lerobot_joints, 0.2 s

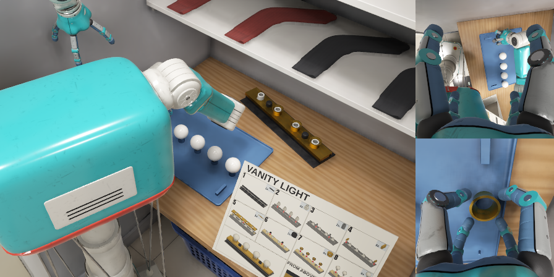R joints 7 41 -19 103 42 -89 50, 367 -358 30, 6 6 -100, 91 -42 3, 52, tips 0 -33 123, 33 0 123, 0 33 123, -33 0 123. L joints 153 20 -94 94 133 -59 -117, 272 -140 510, 32 -19 -93, 78 -50 37, 126, tips 0 73 123, 73 0 123, 0 -73 123, -73 0 123. Torso joints 605. Base. Camera -698 70 1157, 58 -36 -73, -51 -86 2
{"right_j1.pos": 6.9, "right_j2.pos": 40.8, "right_j3.pos": -19.3, "right_j4.pos": 103.3, "right_j5.pos": 42.5, "right_j6.pos": -89.1, "right_j7.pos": 50.0, "right_grip.pos": 41, "right_thumb_x.pos": 0.0, "right_thumb_y.pos": -32.8, "right_thumb_z.pos": 123.1, "right_index_x.pos": 32.9, "right_index_y.pos": 0.0, "right_index_z.pos": 123.1, "right_middle_x.pos": 0.0, "right_middle_y.pos": 32.9, "right_middle_z.pos": 123.1, "right_ring_x.pos": -32.8, "right_ring_y.pos": 0.0, "right_ring_z.pos": 122.9, "left_j1.pos": 153.4, "left_j2.pos": 20.4, "left_j3.pos": -94.5, "left_j4.pos": 94.1, "left_j5.pos": 133.2, "left_j6.pos": -59.2, "left_j7.pos": -117.3, "left_grip.pos": 100, "left_thumb_x.pos": 0.0, "left_thumb_y.pos": 72.7, "left_thumb_z.pos": 123.1, "left_index_x.pos": 72.8, "left_index_y.pos": 0.0, "left_index_z.pos": 123.1, "left_middle_x.pos": 0.0, "left_middle_y.pos": -72.8, "left_middle_z.pos": 123.1, "left_ring_x.pos": -72.8, "left_ring_y.pos": 0.0, "left_ring_z.pos": 123.1, "t1.pos": 605.1, "forward.pos": 0.0, "left.pos": 0.0, "turn_left.pos": 0.0}

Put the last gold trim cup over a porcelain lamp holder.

{"right_j1.pos": 6.5, "right_j2.pos": 40.3, "right_j3.pos": -19.8, "right_j4.pos": 102.2, "right_j5.pos": 41.7, "right_j6.pos": -87.8, "right_j7.pos": 49.5, "right_grip.pos": 42, "right_thumb_x.pos": 0.0, "right_thumb_y.pos": -32.9, "right_thumb_z.pos": 123.1, "right_index_x.pos": 32.2, "right_index_y.pos": 0.0, "right_index_z.pos": 123.2, "right_middle_x.pos": 0.0, "right_middle_y.pos": 32.9, "right_middle_z.pos": 123.2, "right_ring_x.pos": -32.7, "right_ring_y.pos": 0.0, "right_ring_z.pos": 123.0, "left_j1.pos": 153.4, "left_j2.pos": 20.4, "left_j3.pos": -94.5, "left_j4.pos": 94.1, "left_j5.pos": 133.2, "left_j6.pos": -59.2, "left_j7.pos": -117.2, "left_grip.pos": 100, "left_thumb_x.pos": 0.0, "left_thumb_y.pos": 72.7, "left_thumb_z.pos": 123.1, "left_index_x.pos": 72.8, "left_index_y.pos": 0.0, "left_index_z.pos": 123.1, "left_middle_x.pos": 0.0, "left_middle_y.pos": -72.8, "left_middle_z.pos": 123.1, "left_ring_x.pos": -72.8, "left_ring_y.pos": 0.0, "left_ring_z.pos": 123.1, "t1.pos": 605.2, "forward.pos": 0.0, "left.pos": 0.0, "turn_left.pos": 0.0}
